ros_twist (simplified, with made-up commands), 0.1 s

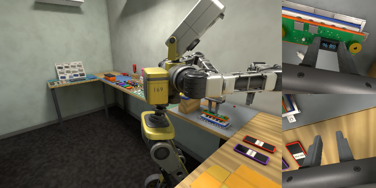R 506 -13 150, 0 0 -100, 88 48 0, 27. L 331 60 73, 0 0 -100, -50 86 0, 32. Base. Camera -208 -716 498, 8 94 -33, 99 -10 -4

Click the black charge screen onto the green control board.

right_twist: {linear: {x: 0.000, y: 0.000, z: 0.000}, angular: {x: 0.00, y: 0.00, z: 0.00}}
right_gripper: {position: 0.026}
left_twist: {linear: {x: 0.003, y: 0.000, z: -0.026}, angular: {x: 0.00, y: 0.00, z: 0.00}}
left_gripper: {position: 0.023}
cmd_vel: {linear: {x: 0.000, y: 0.000}, angular: {z: 0.00}}
